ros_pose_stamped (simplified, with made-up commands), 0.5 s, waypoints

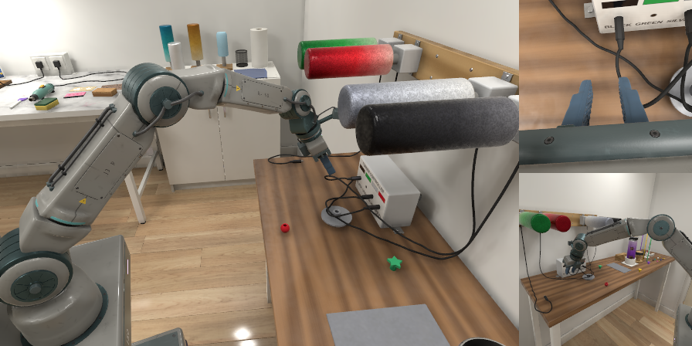R 764 143 864, 47 -11 -88, -25 -97 -1, 29. Camera 334 -501 1344, 27 79 -55, 94 -34 -3
pose: {position: {x: 0.7639, y: 0.1431, z: 0.8637}, orientation: {x: 0.960, y: -0.124, z: 0.248, w: 0.028}}
gripper: {position: 0.0288}

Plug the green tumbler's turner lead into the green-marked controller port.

pose: {position: {x: 0.7254, y: 0.3265, z: 0.8320}, orientation: {x: 0.958, y: -0.128, z: 0.256, w: 0.032}}
gripper: {position: 0.0328}
